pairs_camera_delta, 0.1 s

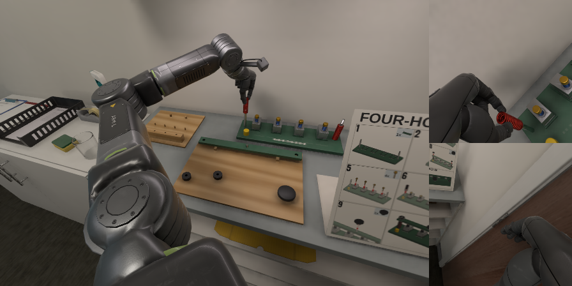R 461 282 -97, 7 75 66, 88 -36 31, 96, tips 15 -12 123, 21 106 124, 4 106 125, -13 107 122, -28 104 102. L 119 -164 699, 9 72 69, -56 61 -56, 7, tips 16 -30 124, 16 -59 125, 6 -45 63, -10 -43 56, -22 -41 51. Base. Head 62 39. Camera 492, -7 -75 -66

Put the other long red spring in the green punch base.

R: position x=+0 y=+0 z=+0 | L: position x=+1 y=+13 z=+12 grip=-7 thumb thumb_x=+1 thumb_y=-8 thumb_z=-2 index index_x=+1 index_y=+7 index_z=-2 middle middle_x=+0 middle_y=+0 middle_z=+0 ring ring_x=+0 ring_y=+1 ring_z=+1 little little_x=+1 little_y=+0 little_z=+0 | base forward=+0 left=+0 turn_left=+0.0 | head pan=-0.2 tilt=+0.0
